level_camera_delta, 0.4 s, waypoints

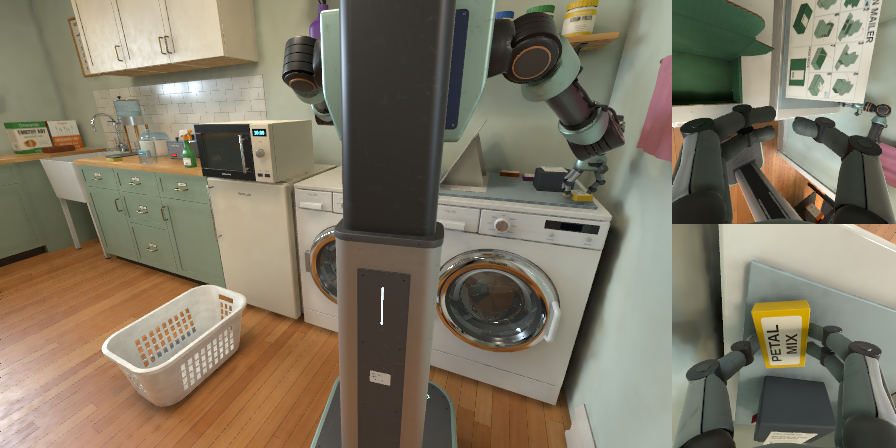R 852 304 1068, 3 98 21, -99 0 13, 47, tips 0 -33 146, 12 31 147, -12 31 146. L 189 16 1391, 64 77 1, 72 -60 -35, 16, tips 0 17 130, 12 -16 130, -12 -16 131. Base. Camera 1195, -1 35 94, 100 3 0

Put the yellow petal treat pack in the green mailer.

R457450497504504499485t500510498i500492498m500491498 L500500500500500500501t500500500i500500500m500500500 B500500500
